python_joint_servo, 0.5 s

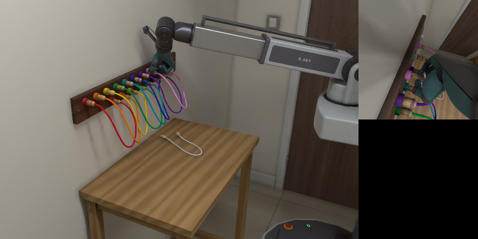R joints -23 101 242 -26 -94 131, 786 219 312, 45 23 -86, -17 -93 -34, 0, tips 15 36 105, 19 58 103, 7 32 71, -8 28 65, -17 31 57. Torso joints 703. Base. Camera 92 1529 784, 37 -83 -42, -91 -41 1
arm.servo_j([-0.402, 1.756, 0.242, -0.458, -1.643, 2.291])
arm.gripper.move(0.000)
arm.move_thumb(0.015, 0.036, 0.105)
arm.move_index(0.019, 0.058, 0.103)
arm.move_middle(0.007, 0.032, 0.071)
arm.move_ring(-0.008, 0.028, 0.065)
arm.move_little(-0.017, 0.031, 0.057)
torso.move(0.703)
base.move(0.000, 0.000, 0.000)

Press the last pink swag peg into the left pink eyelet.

arm.servo_j([-0.395, 1.752, 0.254, -0.456, -1.636, 2.288])
arm.move_thumb(0.023, 0.068, 0.074)
arm.move_index(0.026, 0.030, 0.077)
arm.move_middle(0.007, 0.033, 0.070)
arm.move_ring(-0.008, 0.028, 0.064)
